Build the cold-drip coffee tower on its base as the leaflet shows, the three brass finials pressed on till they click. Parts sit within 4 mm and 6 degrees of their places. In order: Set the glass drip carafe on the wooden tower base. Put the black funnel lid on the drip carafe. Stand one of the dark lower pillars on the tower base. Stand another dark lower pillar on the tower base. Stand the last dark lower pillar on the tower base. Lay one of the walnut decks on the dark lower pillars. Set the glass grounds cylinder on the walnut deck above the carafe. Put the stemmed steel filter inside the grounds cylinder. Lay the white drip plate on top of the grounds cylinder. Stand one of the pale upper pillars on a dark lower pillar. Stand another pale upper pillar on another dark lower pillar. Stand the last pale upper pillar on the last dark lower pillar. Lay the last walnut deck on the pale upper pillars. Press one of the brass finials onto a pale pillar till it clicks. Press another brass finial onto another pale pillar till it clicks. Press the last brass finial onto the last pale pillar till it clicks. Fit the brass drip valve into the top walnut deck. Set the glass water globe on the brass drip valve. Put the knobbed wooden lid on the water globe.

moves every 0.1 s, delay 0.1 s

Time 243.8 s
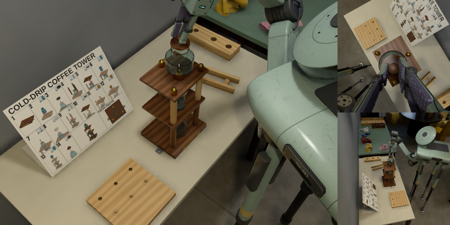C552 R509667452471595490467499594020e590668485

R499500500
hold
hold
R500501500
R499503499
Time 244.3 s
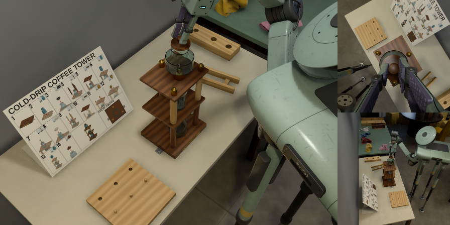C552 R509667452471595490467500594020e590668485

R499504499
R499505500
R500505501
R500505500
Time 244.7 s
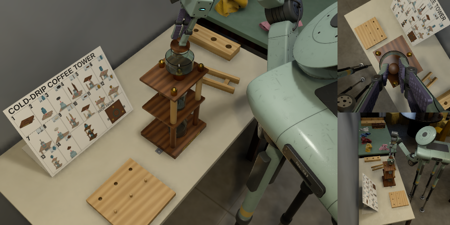C552 R509669452471595490467500594020e590668486

R500505500
R500506500
R500504500500500500514
hold
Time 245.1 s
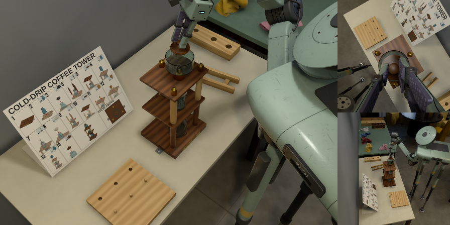C552 R509671452471595490467500594020e591670487

R500501500
hold
hold
hold
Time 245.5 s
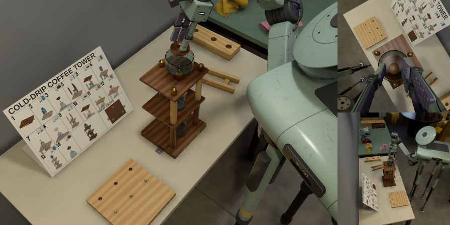C552 R509672452471595490467500594034e591670487

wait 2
R500490500
R500479500
R502473498
R504473496499500501511
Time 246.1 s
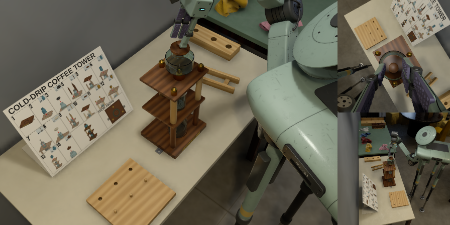C552 R509667452471595490467500594034e590668485

R509477493499500502500
R515482489499500503522
R521489483499500503500
R524494479499500504521
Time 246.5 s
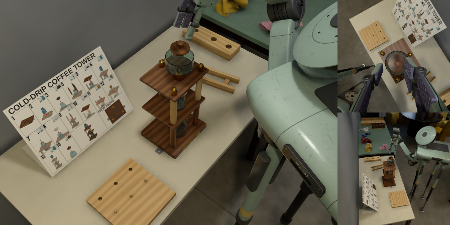C552 R513657449468594488467500594049e591663482

R525498477498500504500
R524500476498500503516
R521502477499500502500
R518504478499499502506
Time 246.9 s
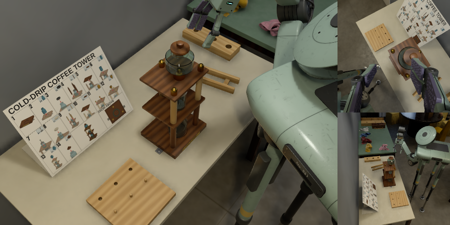C552 R523656439463592487467500594074e598664482

R516506478499499502500
R516507477499500501500
R514508478499500501500
R512509481499500501500
